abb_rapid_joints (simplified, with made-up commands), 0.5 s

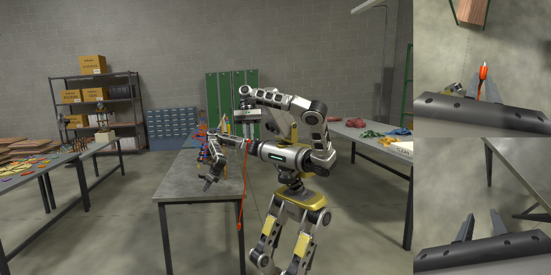R joints 117 63 -126 135 -113 93 -49, 364 -322 903, 25 -43 -87, -87 -50 0, 36. L joints 152 12 -108 73 -62 114 -80, 406 112 1278, 32 38 -87, 77 -64 0, 15. Torso joints 352. Base. Camera 1057 828 1500, -52 -83 -21, -84 54 -7
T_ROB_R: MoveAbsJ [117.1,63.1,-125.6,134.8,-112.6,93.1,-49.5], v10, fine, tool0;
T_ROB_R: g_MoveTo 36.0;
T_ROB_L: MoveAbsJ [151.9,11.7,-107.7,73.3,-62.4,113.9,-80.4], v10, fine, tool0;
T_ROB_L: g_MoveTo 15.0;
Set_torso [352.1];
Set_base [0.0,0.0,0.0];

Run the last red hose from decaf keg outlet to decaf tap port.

T_ROB_R: MoveAbsJ [117.1,63.0,-125.6,134.7,-112.5,93.1,-49.5], v10, fine, tool0;
T_ROB_L: MoveAbsJ [151.8,11.7,-107.7,73.3,-62.4,113.9,-80.5], v10, fine, tool0;
T_ROB_L: g_MoveTo 0.1;
Set_base [0.6,0.5,-0.1];
